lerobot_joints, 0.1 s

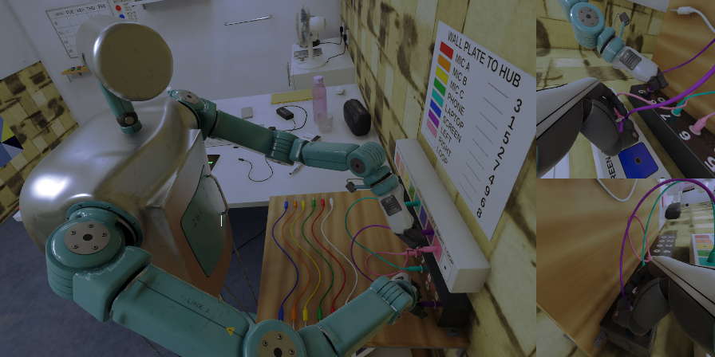R joints 64 21 -86 61 75 -23 -69, 623 -78 30, 64 -8 -76, -1 99 -12, 3, tips 18 34 106, 18 60 107, 6 44 71. L joints 57 11 -48 77 46 -60 -63, 624 21 172, 64 9 -77, 1 99 12, 3, tips 18 -34 106, 18 -60 107, 7 -44 71. Torso joints 355. Base. Camera 395 -504 778, -16 78 -60, 99 8 -15
{"right_j1.pos": 64.4, "right_j2.pos": 20.6, "right_j3.pos": -86.0, "right_j4.pos": 60.6, "right_j5.pos": 74.5, "right_j6.pos": -23.3, "right_j7.pos": -69.0, "right_grip.pos": 3, "right_thumb_x.pos": 17.9, "right_thumb_y.pos": 33.6, "right_thumb_z.pos": 105.6, "right_index_x.pos": 18.2, "right_index_y.pos": 59.8, "right_index_z.pos": 107.1, "right_middle_x.pos": 6.3, "right_middle_y.pos": 44.0, "right_middle_z.pos": 70.9, "left_j1.pos": 57.2, "left_j2.pos": 11.5, "left_j3.pos": -47.9, "left_j4.pos": 76.5, "left_j5.pos": 46.2, "left_j6.pos": -59.8, "left_j7.pos": -62.9, "left_grip.pos": 3, "left_thumb_x.pos": 18.0, "left_thumb_y.pos": -34.2, "left_thumb_z.pos": 106.2, "left_index_x.pos": 18.2, "left_index_y.pos": -60.1, "left_index_z.pos": 107.1, "left_middle_x.pos": 6.7, "left_middle_y.pos": -44.4, "left_middle_z.pos": 71.1, "t1.pos": 354.9, "forward.pos": 0.0, "left.pos": 0.0, "turn_left.pos": 0.0}

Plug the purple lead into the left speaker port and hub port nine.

{"right_j1.pos": 65.2, "right_j2.pos": 25.6, "right_j3.pos": -85.7, "right_j4.pos": 72.2, "right_j5.pos": 62.6, "right_j6.pos": -26.8, "right_j7.pos": -55.0, "right_grip.pos": 10, "right_thumb_x.pos": 17.5, "right_thumb_y.pos": 30.2, "right_thumb_z.pos": 106.9, "right_index_x.pos": 17.2, "right_index_y.pos": 63.5, "right_index_z.pos": 107.8, "right_middle_x.pos": 6.4, "right_middle_y.pos": 42.9, "right_middle_z.pos": 73.8, "left_j1.pos": 56.4, "left_j2.pos": 13.4, "left_j3.pos": -47.8, "left_j4.pos": 84.0, "left_j5.pos": 44.9, "left_j6.pos": -63.8, "left_j7.pos": -58.5, "left_grip.pos": 10, "left_thumb_x.pos": 17.7, "left_thumb_y.pos": -29.0, "left_thumb_z.pos": 107.1, "left_index_x.pos": 17.6, "left_index_y.pos": -63.4, "left_index_z.pos": 107.4, "left_middle_x.pos": 5.7, "left_middle_y.pos": -43.7, "left_middle_z.pos": 74.1, "t1.pos": 354.9, "forward.pos": -0.1, "left.pos": 0.0, "turn_left.pos": 0.0}
